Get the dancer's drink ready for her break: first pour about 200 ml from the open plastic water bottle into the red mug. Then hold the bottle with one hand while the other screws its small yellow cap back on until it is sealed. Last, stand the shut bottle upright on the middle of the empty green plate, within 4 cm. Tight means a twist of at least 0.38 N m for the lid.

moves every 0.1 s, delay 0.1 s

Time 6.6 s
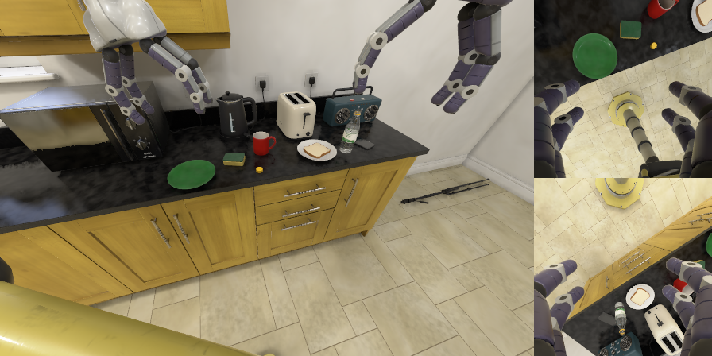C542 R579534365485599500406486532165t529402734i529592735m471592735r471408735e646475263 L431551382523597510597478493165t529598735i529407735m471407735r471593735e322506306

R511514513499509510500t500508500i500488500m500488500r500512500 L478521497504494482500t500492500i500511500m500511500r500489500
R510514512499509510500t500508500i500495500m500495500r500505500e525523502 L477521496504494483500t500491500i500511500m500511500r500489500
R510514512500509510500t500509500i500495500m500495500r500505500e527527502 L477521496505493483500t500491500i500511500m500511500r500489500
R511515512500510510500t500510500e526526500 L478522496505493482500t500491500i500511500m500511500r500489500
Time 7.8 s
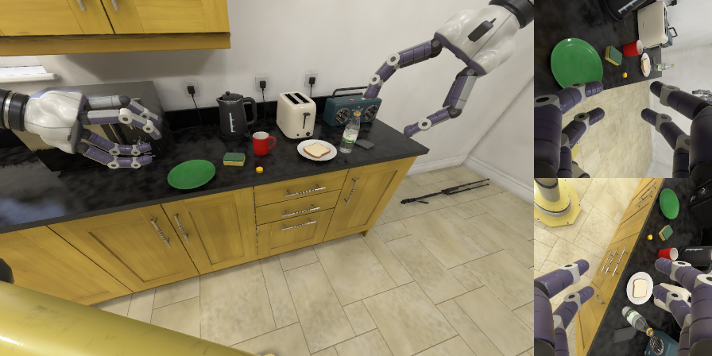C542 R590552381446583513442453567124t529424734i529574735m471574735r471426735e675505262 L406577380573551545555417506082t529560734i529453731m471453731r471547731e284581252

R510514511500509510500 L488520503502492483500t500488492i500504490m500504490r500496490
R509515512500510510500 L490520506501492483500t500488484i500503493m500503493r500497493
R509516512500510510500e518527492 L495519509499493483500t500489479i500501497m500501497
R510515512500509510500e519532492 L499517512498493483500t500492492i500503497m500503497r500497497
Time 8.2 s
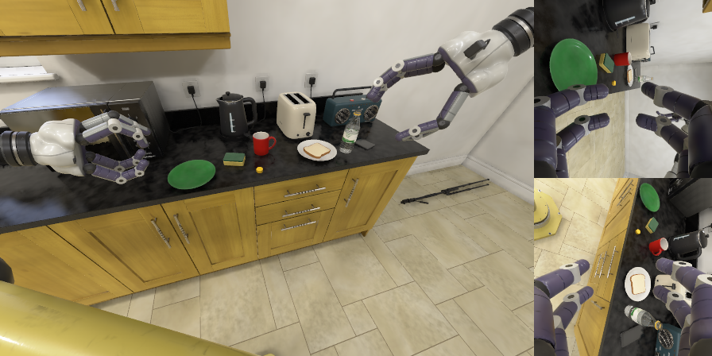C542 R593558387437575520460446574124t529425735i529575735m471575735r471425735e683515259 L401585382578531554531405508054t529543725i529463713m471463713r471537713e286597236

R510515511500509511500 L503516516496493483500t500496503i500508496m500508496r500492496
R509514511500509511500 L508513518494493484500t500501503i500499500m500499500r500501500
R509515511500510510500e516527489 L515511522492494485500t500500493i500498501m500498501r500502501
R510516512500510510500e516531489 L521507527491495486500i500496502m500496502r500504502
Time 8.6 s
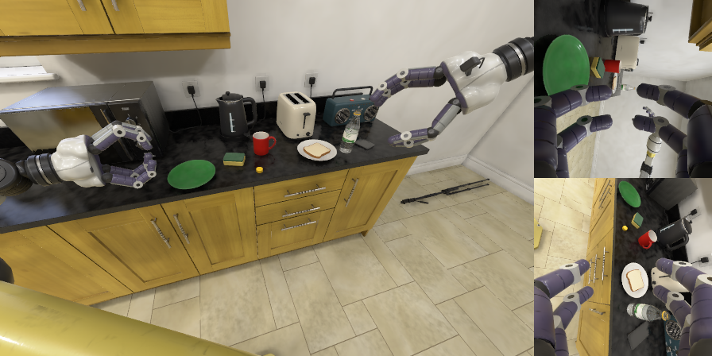C542 R597564393430565529479443579125t529425735i529575735m471575735r471425735e690526256 L402591389578514561505401516042t529536720i529469709m471469709r471531709e288604233

R510516512500510511500 L526505531488496487500t500499495
R509515511500509510500 L528502532487497488500t500500498
R506511508501507508500 L524500525490498492500
R504508505501506506500e508517492 L517500518493498495500e497467529
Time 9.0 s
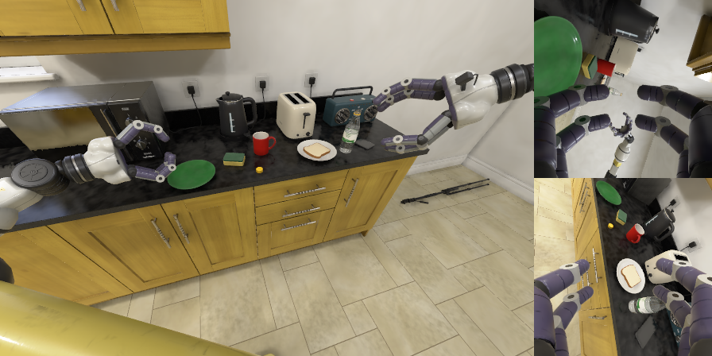C542 R601570398426555538499442582125t529425735i529575735m471575735r471425735e694537253 L413593401577508563483407533045t529536711i529465711m471465711r471535711e286595248

R503505504501505505500e506516494 L513500514494498496500e498471522
R503506504501504504500e505514495 L514501514494499496500e500478522
R503506504500503504500e504513496 L513500514495499496500e502482522
R502504503500503503500 L509500510497499498500
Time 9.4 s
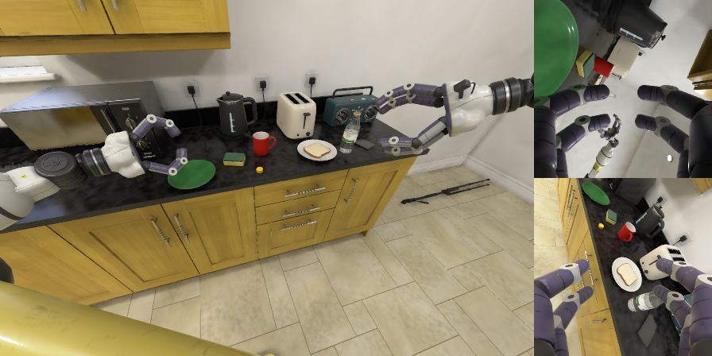C542 R603573401425550544510442581125t529425735i529575735m471575735r471425735e697543250 L420593408577509563475413542045t529536711i529465711m471465711r471535711e286585259

R501502502 L505500505498499499500
R500501501501501501500 L503500504498499499500
R501502501500501502500 L504500504498500499500
R502503501500501502500 L505500504498500499500
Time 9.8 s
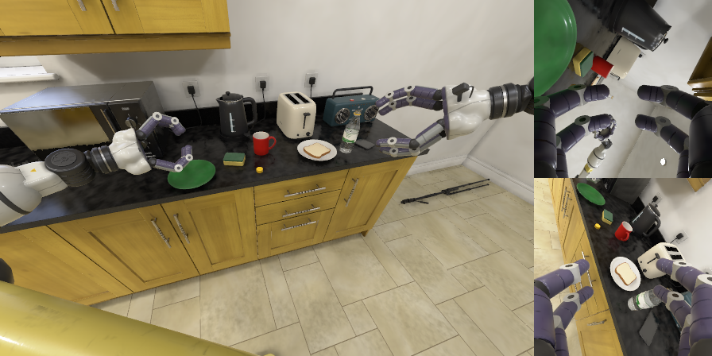C542 R603574402425547547514442581125t529425735i529575735m471575735r471425735e698545250 L423592411576509564472415545045t529536711i529465711m471465711r471535711e287580264

R502502502500502501500 L505499504498500499500
R501501502500502501500 L504500505498499499500
R501502502 L503500505498499499500
R501503501500501502500 L504500504498500499500
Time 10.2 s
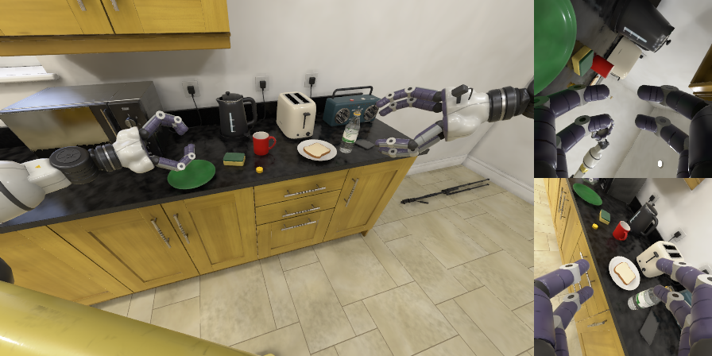C542 R604575403425546548517443580125t529425735i529575735m471575735r471425735e698546249 L424592413576509564470417548045t529536711i529465711m471465711r471535711e287577267

R501502501 L504500504498500499500
R501502502500502501500 L504500504498499499500
R501502502500502501500 L504500503498499499500
R501502501500501501500 L504499503498500499500
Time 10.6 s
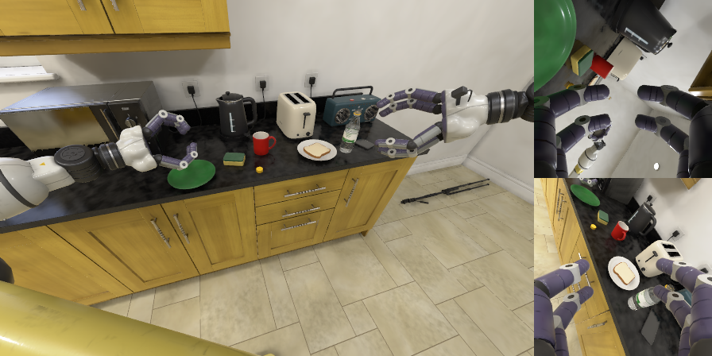C542 R604576403425545549519443580125t529425735i529575735m471575735r471425735e699548249 L426593415576510564468419550045t529536711i529465711m471465711r471535711e288576270

R501502501500501502500 L504500504498500499500
R501502502e501508500 L504500504
R501502501500501501500 L504500504498499499500
R501502501500502501500 L504500503
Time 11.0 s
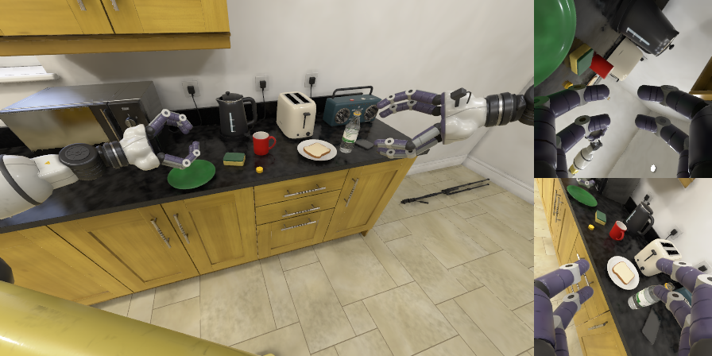C542 R604576404425543550522444580125t529425735i529575735m471575735r471425735e699549248 L428592417576510564467421552045t529536711i529465711m471465711r471535711e288576273

R501501502 L504499502498499499500
R501502502501501502500 L503500502497499499500
R500502501500501502500 L502499503
R501503501 L502499503498500500500
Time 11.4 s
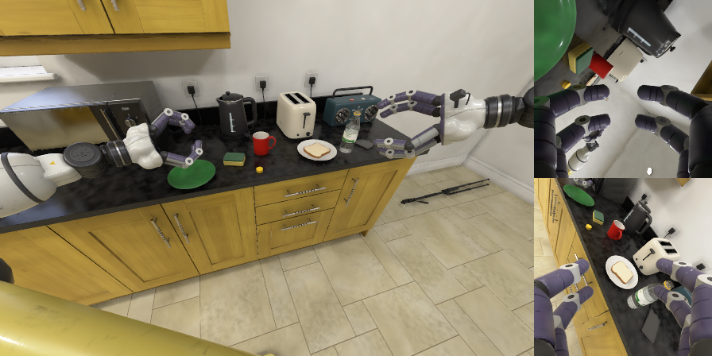C542 R605577405425542552524444579125t529425735i529575735m471575735r471425735e700551248 L430592418575511565464424554045t529536711i529465711m471465711r471535711e289574275

R501502501500501501500e501505499 L502501502498500500500
R501502502500502501500e502508497 L503500503498499499500
R501503501500502502500e502507497 L503500503498499499500
R501501501 L503499503498499499500
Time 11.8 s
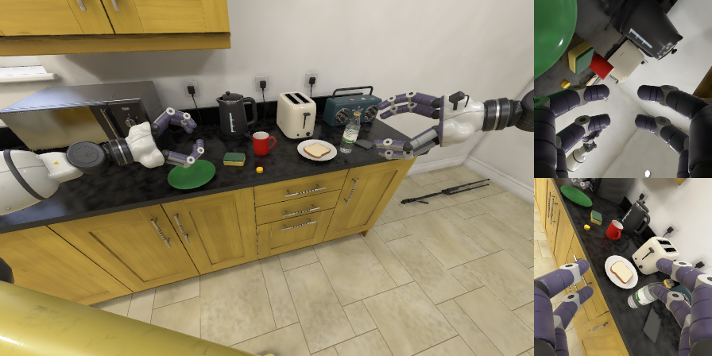C542 R605579406426541553527445579125t529425735i529575735m471575735r471425735e700553248 L431593419575512565464426556045t529536711i529465711m471465711r471535711e290573277

R501502501500501501500 L502501502497499500500
R501502502500501501500 L503499503
R501502501500501501500 L503499503498499500500
R502502502500501502500 L503500503497499499500
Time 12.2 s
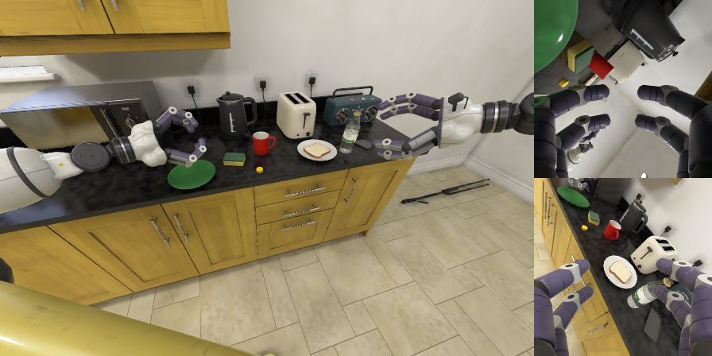C542 R606579406426539554529446579125t529425735i529575735m471575735r471425735e700554247 L432592421575513565462428558045t529536711i529465711m471465711r471535711e290572279

R501502502500502502500e499503500 L503500503e501496504
R501502502e500501499 L503500503498499500500e501495504
R501502502500502502500e501504497 L505498503496499500500
R502505503500503503500e501509497 L506499504494498500500e503497509
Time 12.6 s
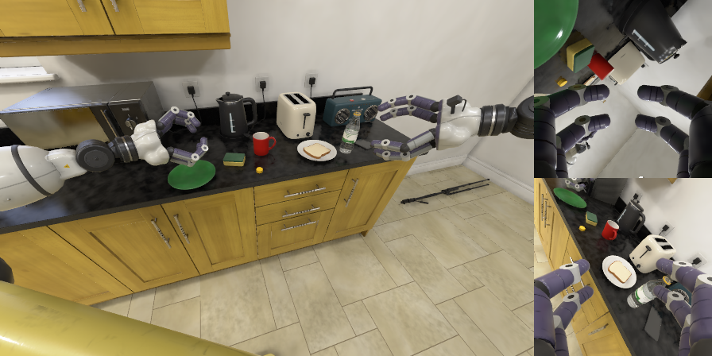C542 R606581407426538556532446578125t529425735i529575735m471575735r471425735e700556247 L434593422574515566461430560045t529536711i529465711m471465711r471535711e291572281

R503507505500504504500e502512496 L508499506494497499500e504495511
R504505505500504504500e502512497 L508496507493496499500e505496512
R503505504500504504500e502512498 L508497506492496500500e505500512
R503509507500506506500e502516496 L510498505490496501500e507502515
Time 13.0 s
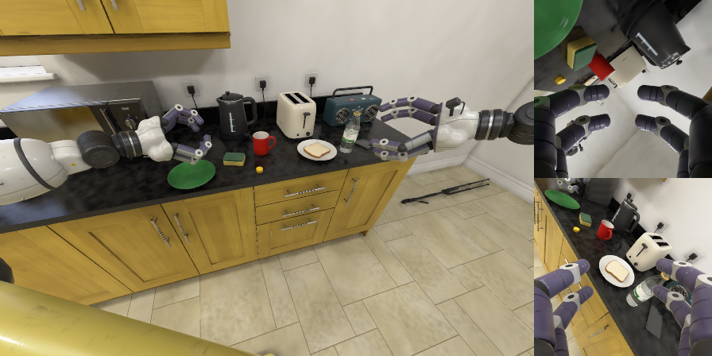C542 R607582409427535559538449577125t529425735i529575735m471575735r471425735e701559246 L437591424572520567458436564045t529536711i529465711m471465711r471535711e293570285

R504513510500508508500 L513496506486494501500
R506516512500509510500e502524495 L515494505484493503500
R507516512500510510500e502526494 L513493502484492504500
R506516512500510510500e501530494 L511493499484492505500
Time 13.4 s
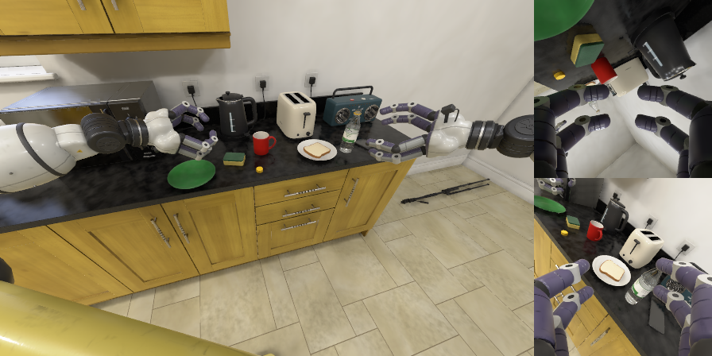C542 R609586414430528566551454573125t529425735i529575735m471575735r471425735e702566245 L442591426566534567453449572045t529536711i529465711m471465711r471535711e297570293

R505515512501510510500e500530495 L510493498484493507500
R506516513501510510500e499526497 L509494496484493508500
R506516513500510510500e498523499 L508494494484493508500
R504516513500510511500e497523500 L507493494484493509500
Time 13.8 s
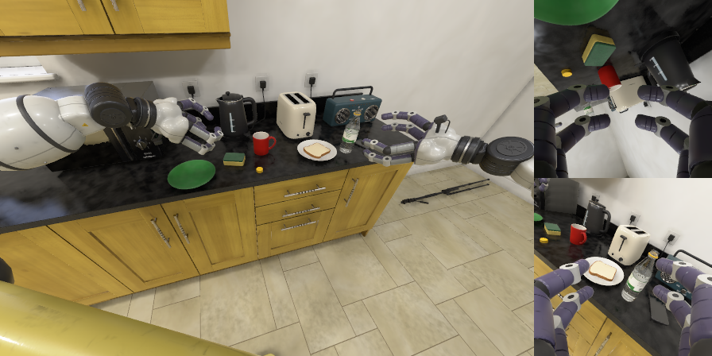C542 R612593420437518576567463564125t529425735i529575735m471575735r471425735e701577244 L445589425555555563448463577045t529536711i529465711m471465711r471535711e304567306

R503516514500511511500e496522502 L506493494484493509500
R502516514500511510500e495521504 L507494493484493510500
R500516515500510510500e494517507 L507494493484494510500
R499516516501510510500 L507494493484494510500
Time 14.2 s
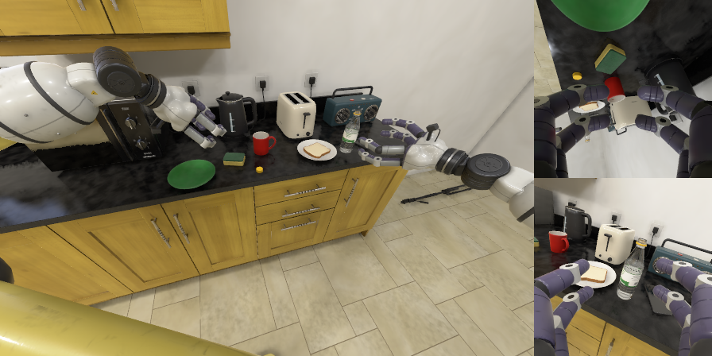C542 R614599426447511584581476554124t529425735i529575735m471575735r471425735e700586245 L447587422541574554443475578045t529536711i529465711m471465711r471535711e315560320

R497517518500511509500 L506495494484493510500
R494518518499511509500 L506495494484493510500
R493516519500510509500 L506495494484493510500
R493515516500508508500 L507495493484493509500
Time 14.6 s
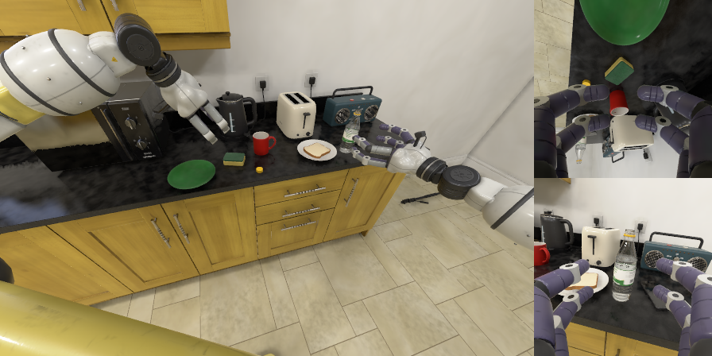C542 R614605434459504591590488541124t529425735i529575735m471575735r471425735e696592250 L448585419526589538438485577045t529536711i529465711m471465711r471535711e329552333

R494513514500507506500 L508495494484493509500
R496509511500506505500 L506496494485494510500
R496507508499505504500 L506497494485494509500e539478519
R498505504 L506498495487495508500e532474512
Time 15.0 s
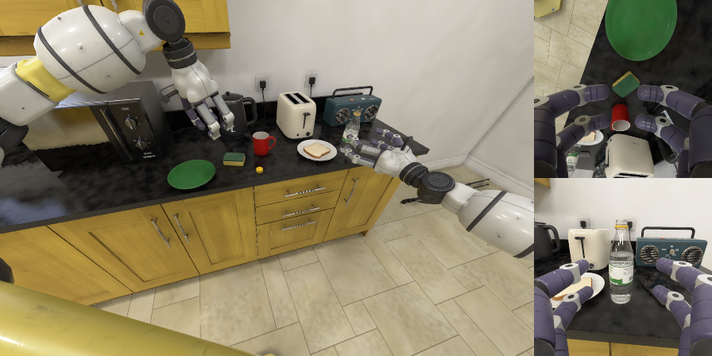C542 R612611441468500595595498532124t529425735i529575735m471575735r471425735e692598256 L450583415512597519431495572045t529536711i529465711m471465711r471535711e346544343

L505497496490496507500e528472508
L503497496492497505500e520477504
L502498498495497504500e514483502
R499499501 L501499499497498502500
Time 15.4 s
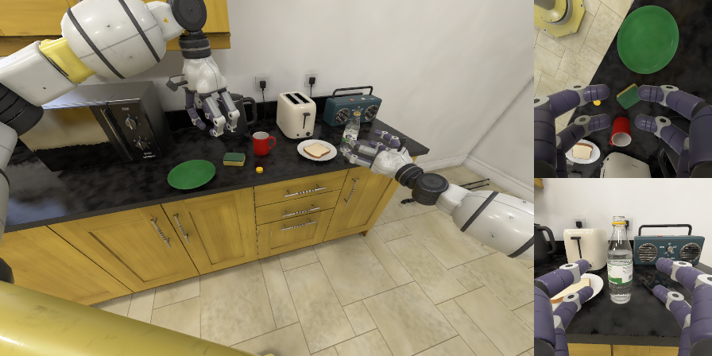C542 R611612442470500595595500530124t529425735i529575735m471575735r471425735e691598257 L451582412502600502426500568045t529536711i529465711m471465711r471535711e357534346

hold
R500500500
hold
Rt500502500i500498500m500498500r500502500
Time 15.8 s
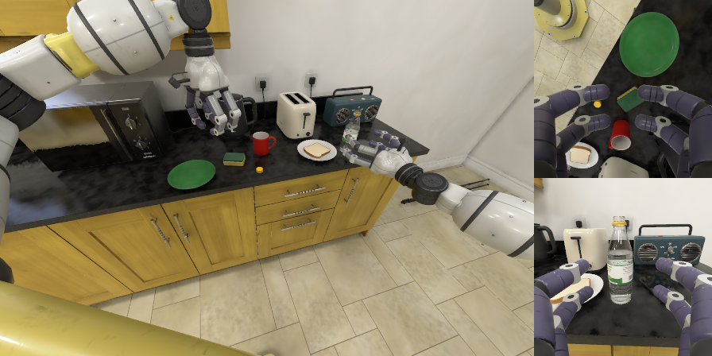C542 R611612442470500595595500530124t529425735i529575735m471575735r471425735e691598258 L451582412500600500425500566045t529536711i529465711m471465711r471535711e359532347

R499500503t500505500i500495500m500495500r500505500
R496500506
R494499510t500504500i500495500m500495500r500505500
R493499512t500504500i500495500m500495500r500505500
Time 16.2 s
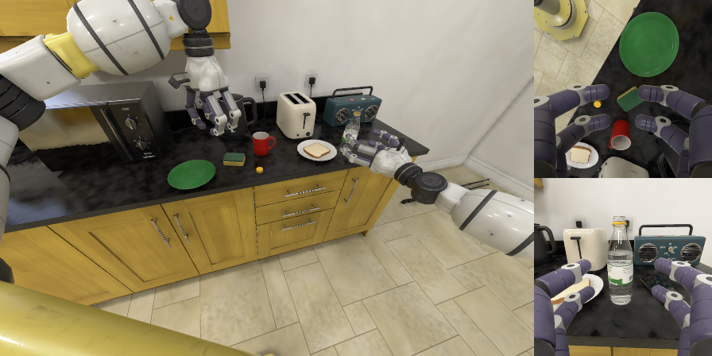C542 R610612443470500595595500530117t529429735i529571735m471571735r471429735e690598259 L451582412500600500425500566045t529536711i529465711m471465711r471535711e359532347

R492499514t500504500i500495500m500495500r500505500
R491500517t500505500i500495500m500495500r500505500
R493500518t500505500i500495500m500495500r500505500
R494500518t500505500i500495500m500495500r500505500
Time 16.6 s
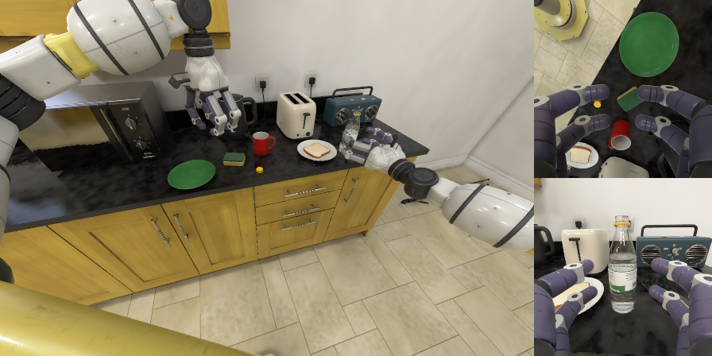C542 R607612449470500595595500530106t529434735i529566735m471566735r471435735e686598265 L451582412500600500425500566045t529536711i529465711m471465711r471535711e359532347

R495500516t500505500i500495500m500495500r500505500
R496500513t500505500i500495500m500495500r500505500
R497500510t500505500i500495500m500495500r500505500
R498499507t500505500i500495500m500495500r500505500
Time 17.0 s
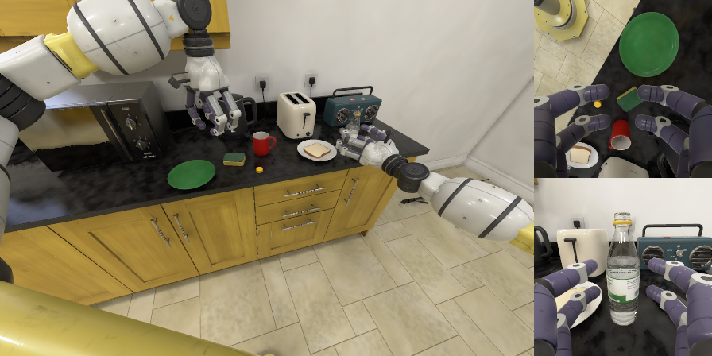C542 R605612456470500595595500530093t529441735i529560735m471560735r471440735e682599271 L451582412500600500425500566045t529536711i529465711m471465711r471535711e359532347

R498500504t500505500i500495500m500495500r500505500
Rt500505500i500495500m500495500r500505500
Rt500505500i500495500m500495500r500505500
Rt500505500i500495500m500495500r500505500
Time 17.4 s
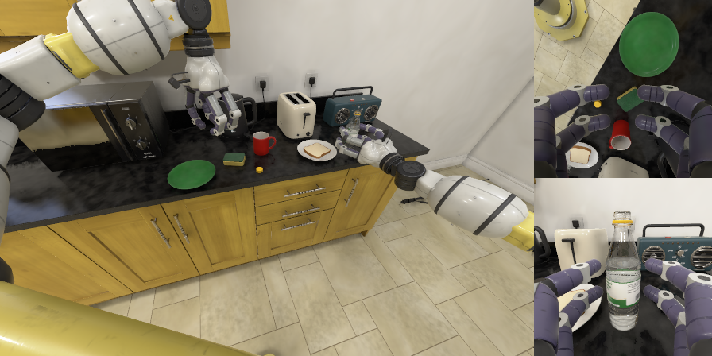C542 R604612458470500595595500530081t529447735i529554735m471554735r471446735e680599273 L451582412500600500425500566045t529536711i529465711m471465711r471535711e359532347

Rt500505500i500495500m500495500r500505500
Rt500505500i500495500m500495500r500506500
Rt500505500i500494500m500494500r500506500
Rt500505500i500494500m500494500r500506500
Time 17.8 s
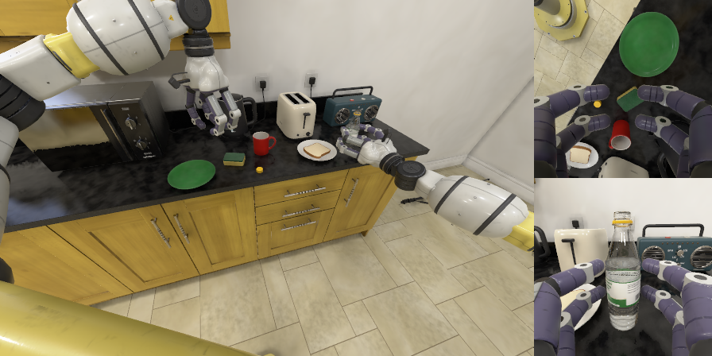C542 R604612458470500595595500530068t529454735i529548735m471548735r471453735e681599273 L451582412500600500425500566045t529536711i529465711m471465711r471535711e359532347

Rt500505500i500494500m500494500r500506500
Rt500505500i500494500m500494500r500506500
Rt500502499i500497499m500497499r500503499
Rt500509497i500487496m500487496r500513496
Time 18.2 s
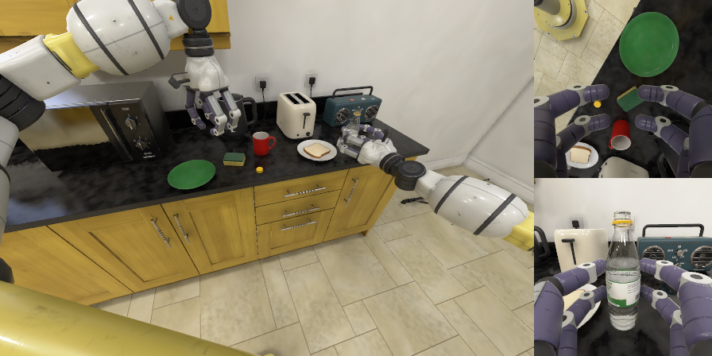C542 R604612458470500595595500530058t529459735i529542735m471542735r471459735e681599273 L451582412500600500425500566045t529536711i529465711m471465711r471535711e359532347

Rt500516495i500476493m500476493r500523493
R500497500501498499500t500520494i500471491m500471491r500529491
R499495500501495498500 L500500500
R498490500501491496500
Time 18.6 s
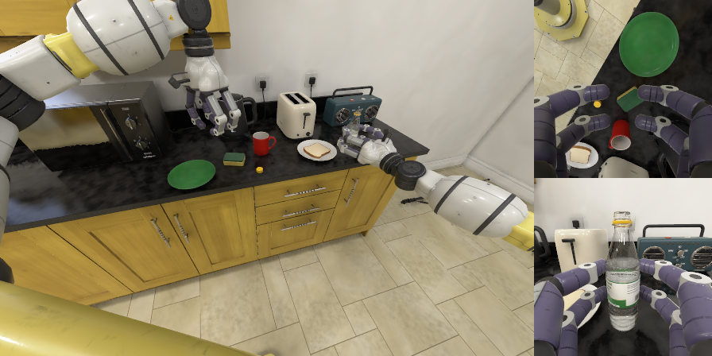C542 R604611458469500595595499531052t529461734i529539734m471539734r471461734e680599272 L451582412500600500425500566045t529536711i529465711m471465711r471535711e359532347

R497487501501488495500
R497485501501486494500
R497484501502485493500
R496483502502484493500
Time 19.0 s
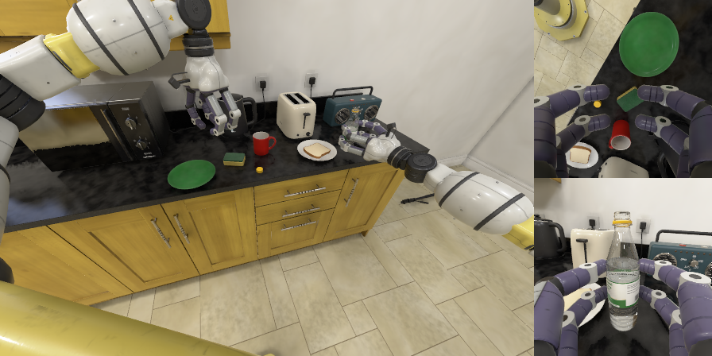C542 R602607458453502588588492547051t529462734i529539734m471539734r471462734e679604272 L451582412500600500425500566045t529536711i529465711m471465711r471535711e359532347

R494483502502484493500
R490482502503484492500
R484484502503486490500
R476486502502488488500
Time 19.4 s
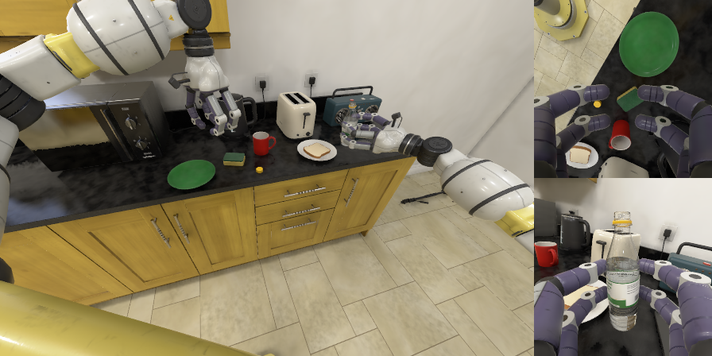C542 R599601458433507574572480566051t529462734i529539734m471539734r471462734e672606279 L451582412500600500425500566045t529536711i529465711m471465711r471535711e359532347

R467488502502490486500
R458491502502493484500e490468521
R451494501502496482500e494464517
R448498500502500482500e497464512
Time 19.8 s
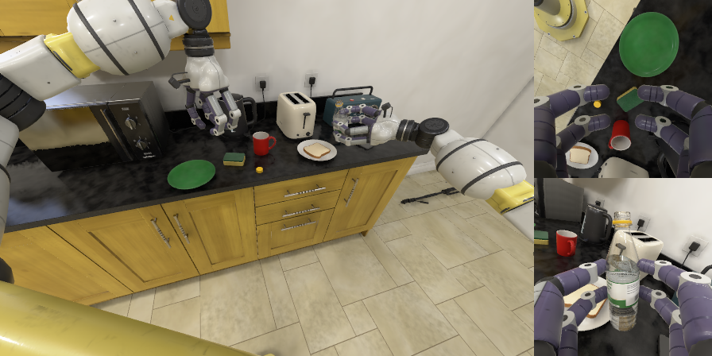C542 R585597458425519563555465576051t529462734i529539734m471539734r471461734e666595289 L451582412500600500425500566045t529536711i529465711m471465711r471535711e359532347

R447501499502502483500e496462512
R447503498503504484500e495456513
R445505498503505484500
R448505498503505484500
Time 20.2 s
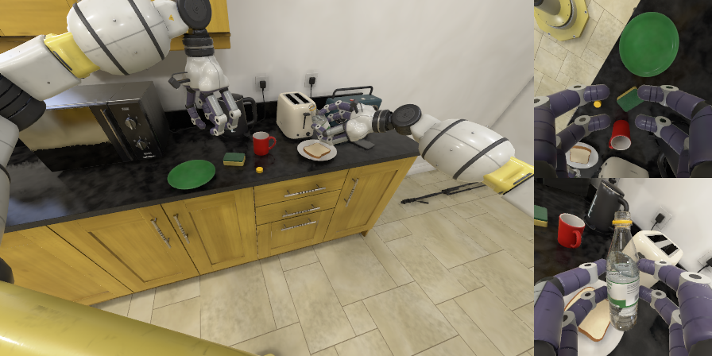C542 R562599459433535566545449573051t529462734i529539734m471538734r471461734e663579295 L451582412500600500425500566045t529536711i529465711m471465711r471535711e359532347

R450504498502505485500
R453504497502505486500e470443519
R453505497502504486500e464455520
R455505498502504487500e463471519
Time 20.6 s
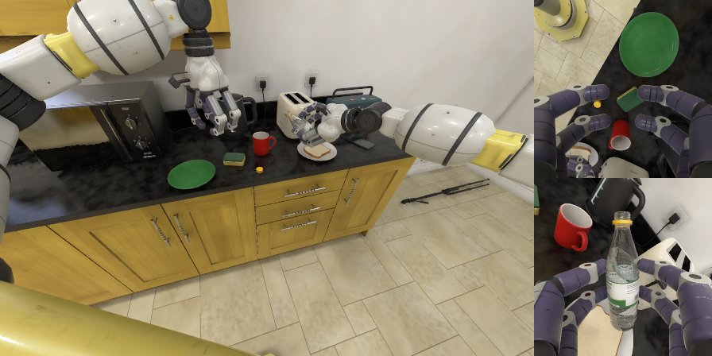C542 R541603459447544572539437567051t529462734i529539734m471538734r471461734e654557303 L451582412500600500425500566045t529536711i529465711m471465711r471535711e359532347

R461505498501504488500e466486517
R467503498501504491500t500520494i500472491m500472491r500528491e470490514
R475501499502503493500
R484501499501501495500
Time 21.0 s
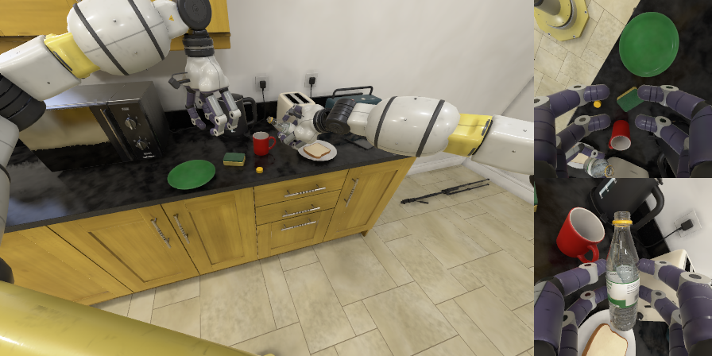C542 R525605459460550577531429563051t529462734i529539734m471538734r471461734e640549310 L451582412500600500425500566045t529536711i529465711m471465711r471535711e359532346

R492500499
hold
R500499499
hold
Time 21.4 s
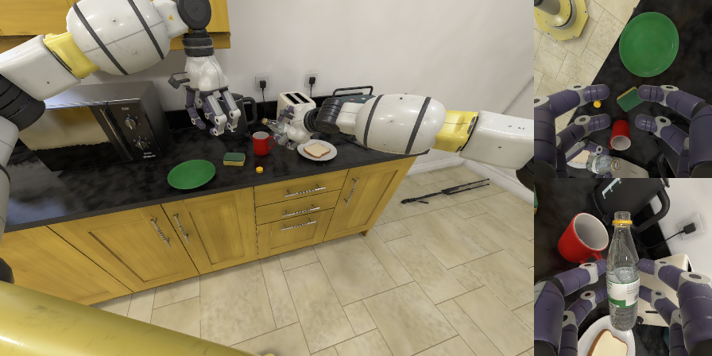C542 R520605459463551577529427562051t529462734i529539734m471538734r471461734e635548312 L451582412500600500425500566045t529536711i529465711m471465711r471535711e359532347

hold
hold
hold
hold
